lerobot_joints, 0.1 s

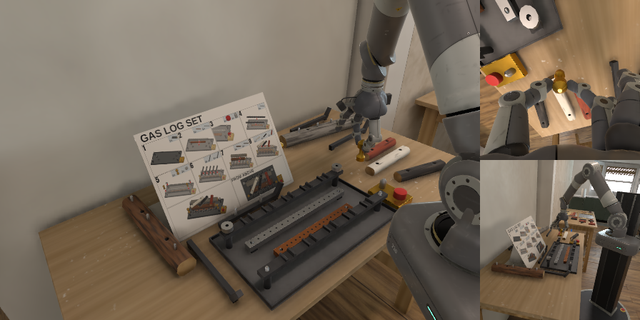R joints 72 34 -26 106 7 52 -41, 30 -533 115, 0 -1 -100, 15 -99 1, 23, tips 0 -25 176, 30 108 169, 0 22 178, -30 108 169. Torso joints 756. Base. Camera 425 351 644, -1 -84 -54, -100 5 -6
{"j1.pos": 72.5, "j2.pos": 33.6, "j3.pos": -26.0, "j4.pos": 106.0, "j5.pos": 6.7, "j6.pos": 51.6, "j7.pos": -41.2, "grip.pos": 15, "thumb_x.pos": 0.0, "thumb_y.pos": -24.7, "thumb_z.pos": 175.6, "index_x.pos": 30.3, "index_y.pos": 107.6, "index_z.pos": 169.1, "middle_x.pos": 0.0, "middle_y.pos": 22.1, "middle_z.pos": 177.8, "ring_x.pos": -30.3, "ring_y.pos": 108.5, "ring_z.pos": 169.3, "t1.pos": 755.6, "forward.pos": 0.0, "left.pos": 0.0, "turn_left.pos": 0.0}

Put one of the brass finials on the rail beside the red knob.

{"j1.pos": 75.3, "j2.pos": 26.1, "j3.pos": -21.1, "j4.pos": 113.9, "j5.pos": 1.2, "j6.pos": 49.5, "j7.pos": -60.1, "grip.pos": 6, "thumb_x.pos": 0.0, "thumb_y.pos": -12.0, "thumb_z.pos": 171.0, "index_x.pos": 30.3, "index_y.pos": 99.6, "index_z.pos": 173.7, "middle_x.pos": 0.0, "middle_y.pos": 1.8, "middle_z.pos": 170.0, "ring_x.pos": -30.3, "ring_y.pos": 100.7, "ring_z.pos": 174.2, "t1.pos": 755.6, "forward.pos": 0.0, "left.pos": 0.0, "turn_left.pos": 0.0}
